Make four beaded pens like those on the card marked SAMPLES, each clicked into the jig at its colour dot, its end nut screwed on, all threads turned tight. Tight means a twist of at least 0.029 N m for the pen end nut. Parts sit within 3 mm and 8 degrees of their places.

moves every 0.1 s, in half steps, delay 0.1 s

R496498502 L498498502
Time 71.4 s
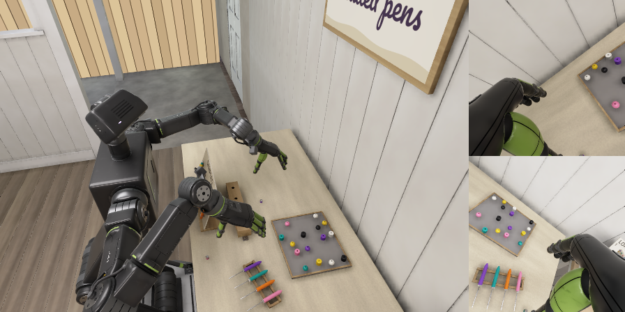C538 R501676388501600500598499519096t515488623i521606624m504606625r487607622l472604602e435656326 L531698479500600501402500481096t515512623i521394624m504394625r487393622l472396602e469667541

L494492505
L489482507
L470474518500506500500
L447470530500512500500
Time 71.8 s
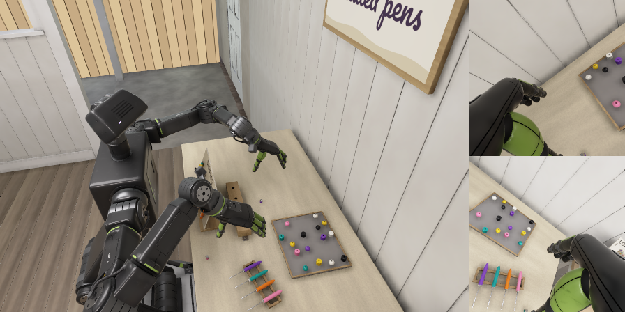C538 R501676388501600500598499519096t515488623i521606624m504606625r487607622l472604602e435656326 L530696480500600501402500482096t515512623i521394624m504394625r487393622l472396602e468666541

L427470547500518500500
L414472556498526500500
R498496502 L406476559498530500500
L402482559500530500500
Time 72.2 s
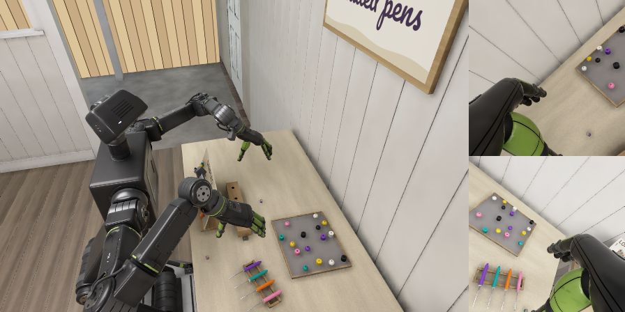C538 R501676389501600500598499519096t515488623i521606624m504606625r487607622l472604602e435656326 L511690492501600500400501500096t515512623i521394624m504394625r487393622l472396602e457665560

L402484559500530502500
L402486559500532502500
L402486559500532502500
L402486561500530502500
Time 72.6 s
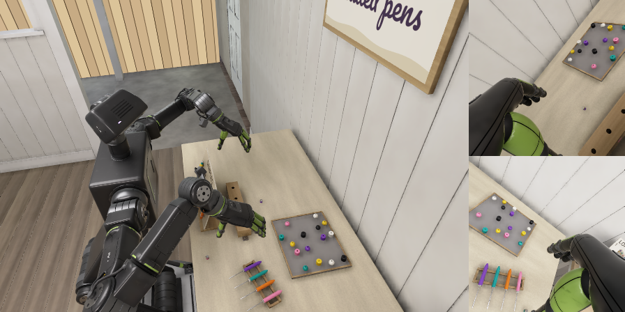C538 R502676388501600501598499519096t515488623i521606624m504606625r487607622l472604602e435656326 L493687502501600500402501520096t515512623i521394624m504394625r487393622l472396602e444667572

L402486561500530502500
L400488562498532502500
L408490557498528502500
L419490549500520502500
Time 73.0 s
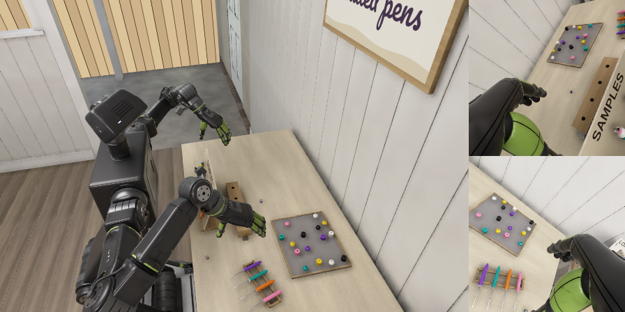C538 R501676389501600500598499519096t515488623i521606624m504606625r487607622l472604602e435656326 L472685515501600500409501541096t515512623i521394624m504394625r487393622l472396602e420670585

L440492537500514502500
L460496523
L479498512
hold
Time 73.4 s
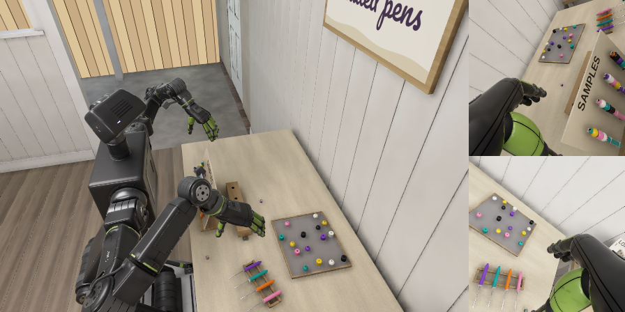C538 R501676389501600500598499519096t515488623i521606624m504606625r487607622l472604602e435656326 L460684522500600500413500549096t515512623i521394624m504394625r487393622l472396602e400671588

hold
L500498500500500500500
L500498500
hold
L500498502
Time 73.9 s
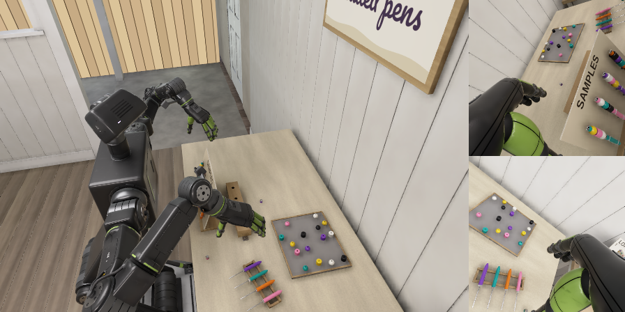C538 R501676389501600500598499519096t515488623i521606624m504606625r487607622l472604602e435656326 L460684522500600500413500549096t515512623i521394624m504394625r487393622l472396602e399671588

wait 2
L498498500
B505500501
B517500502
B529500504
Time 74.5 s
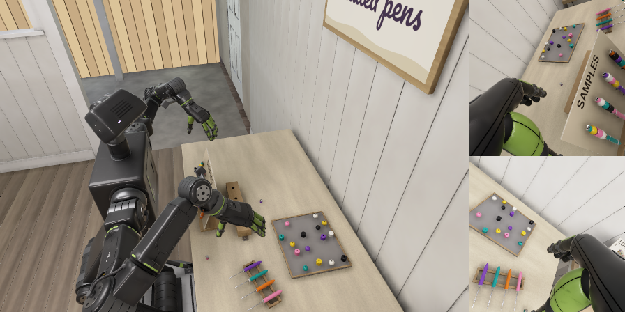C538 R501676389501600500598499519096t515488623i521606624m504606625r487607622l472604602e436656326 L460684522500600500413500549096t515512623i521394624m504394625r487393622l472396602e399671588

B534501505
B528501505
B515500502
hold
